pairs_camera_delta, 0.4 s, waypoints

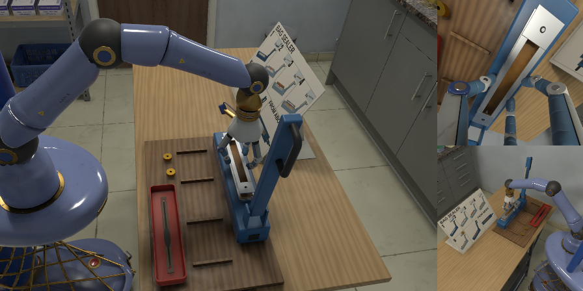R 62 36 1011, -6 74 67, 98 -7 17, 47, tips 0 -36 147, 25 16 146, -25 16 145. Base. Camera 818, 7 -73 -68

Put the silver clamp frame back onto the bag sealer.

position x=+1 y=+2 z=+1 rotation rx=+1.1 ry=+0.1 rz=+0.0 grip=-15 thumb thumb_x=+0 thumb_y=+10 thumb_z=-3 index index_x=-2 index_y=-6 index_z=-2 middle middle_x=+2 middle_y=-6 middle_z=-1 | base forward=+0 left=+0 turn_left=+0.0
